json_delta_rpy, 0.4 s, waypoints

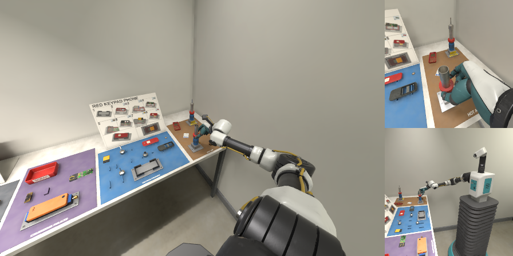R 511 -538 114, 49 40 -78, 63 -78 0, 21, tips 15 21 124, 16 72 125, 7 44 66, -9 40 58, -21 40 53. Base. Head -43 35. Camera 73 -67 638, 57 -56 -59, -69 -73 2

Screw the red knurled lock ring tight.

{"arm": {"position": {"x": -0.5, "y": 0.6, "z": 0.5}, "rotation": {"roll": -0.1, "pitch": -0.9, "yaw": -29.6}, "grip": 0.07, "thumb": {"thumb_x": 2.4, "thumb_y": 22.2, "thumb_z": -5.4}, "index": {"index_x": 2.3, "index_y": -22.3, "index_z": -6.5}, "middle": {"middle_x": 0.0, "middle_y": 1.0, "middle_z": -2.4}, "ring": {"ring_x": -1.0, "ring_y": 1.2, "ring_z": -1.3}, "little": {"little_x": 0.1, "little_y": 0.7, "little_z": -1.6}}, "base": {"forward": 0.0, "left": -0.1, "turn_left": 0.0}}
